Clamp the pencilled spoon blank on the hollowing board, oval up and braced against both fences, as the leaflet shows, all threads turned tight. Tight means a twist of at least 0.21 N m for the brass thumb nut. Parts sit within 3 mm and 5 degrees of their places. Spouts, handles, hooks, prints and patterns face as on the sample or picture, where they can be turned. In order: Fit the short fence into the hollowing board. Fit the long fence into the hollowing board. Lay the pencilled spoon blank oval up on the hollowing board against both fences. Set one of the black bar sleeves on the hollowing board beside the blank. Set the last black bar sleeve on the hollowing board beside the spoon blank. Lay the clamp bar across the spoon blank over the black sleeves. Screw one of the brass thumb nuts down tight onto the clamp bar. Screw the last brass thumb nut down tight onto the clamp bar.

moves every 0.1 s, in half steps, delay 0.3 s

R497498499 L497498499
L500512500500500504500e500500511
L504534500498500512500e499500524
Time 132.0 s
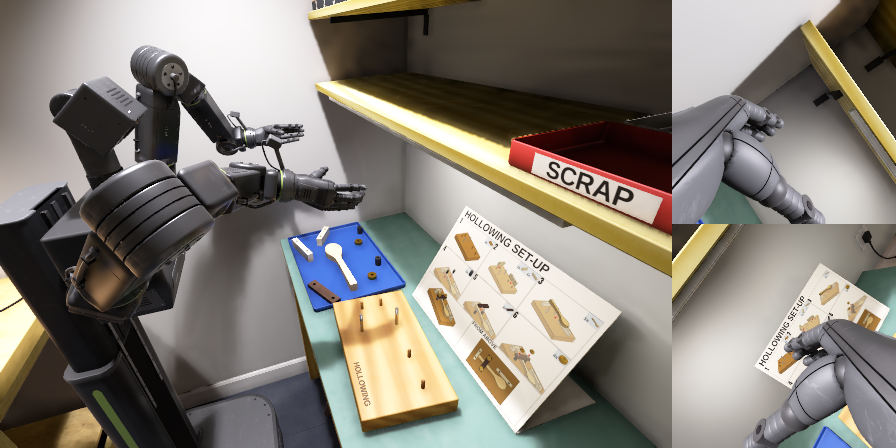C530 R496568421556516581576529442081t513490603i518589604m503590605r489590602l476588586e447537330 L459563515588493454453490412080t513510603i518411604m503410605r489410602l476412586e396511467

L508562503497498520500e497502542
R498500501 L510586503496498527500e504506552
L510606503496498534500e525514548
L506622500495500541500e550524540
L501634497496500545500e568534531
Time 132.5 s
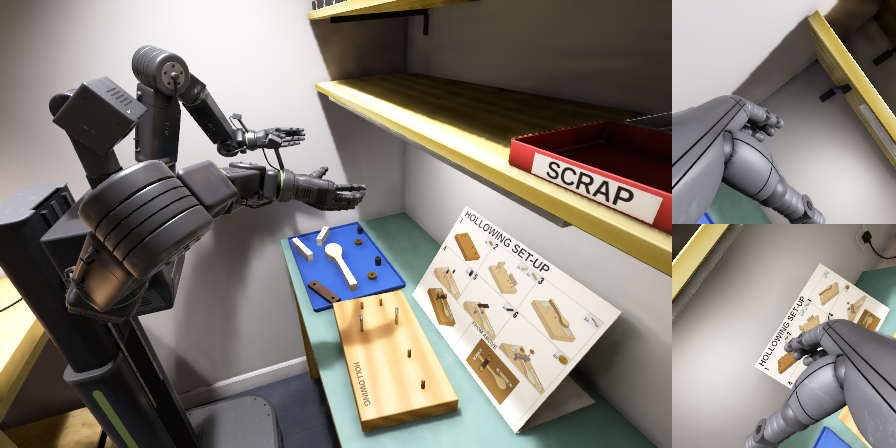C530 R496568421556516581576529442081t513490603i518589604m503590605r489590602l476588586e447537330 L460569515589499454455486412080t513510603i518411604m503410605r489410602l476412586e395511472

L494638496495500547500e575540526
L485640495495498547500e577546526
L476640494495498547500e576550524
L469636493494500545500
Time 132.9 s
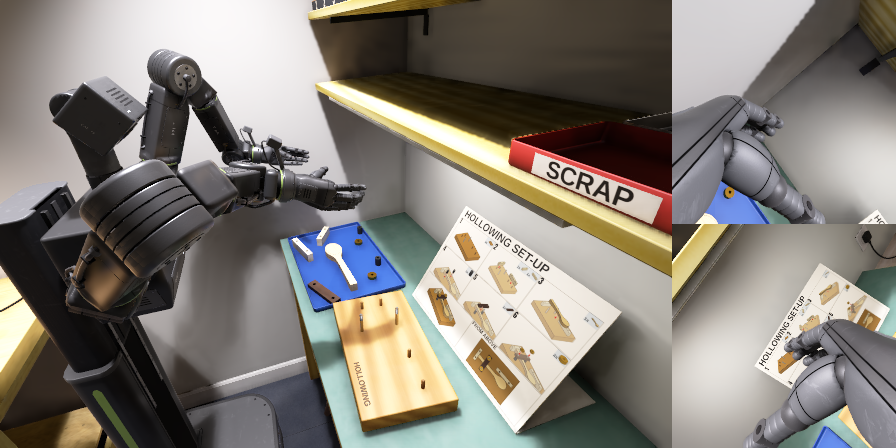C530 R496568421556516581576529442081t513490603i518589604m503590605r489590602l476588586e447537330 L461589515588516454459474412080t513510603i518411604m503410605r489410602l476412586e404516478

L462630491496500545500
L461616489497500540500
L461600489497500536500
L464580491497500529500
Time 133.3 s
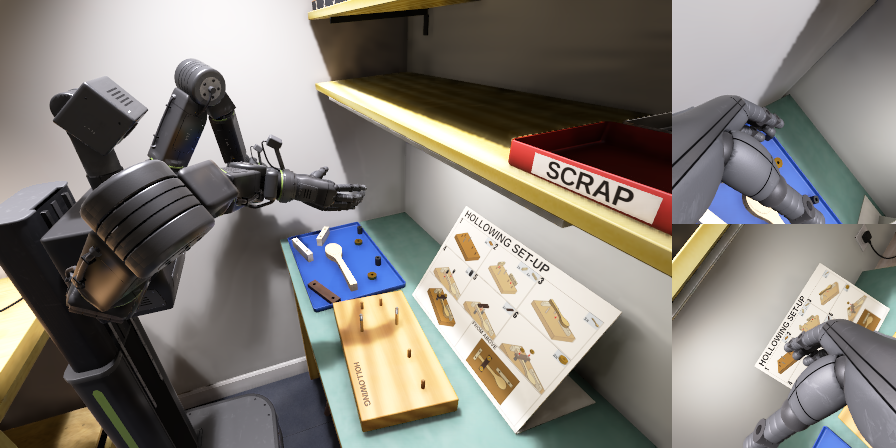C530 R496568421556516581576529442081t513490603i518589604m503590605r489590602l476588586e447537330 L459609515582534454467463413080t513510603i518411604m503410605r489410602l476412586e413522481

L469564493497500525500
L476544494
L486524497499500509500
L493510498500500504500
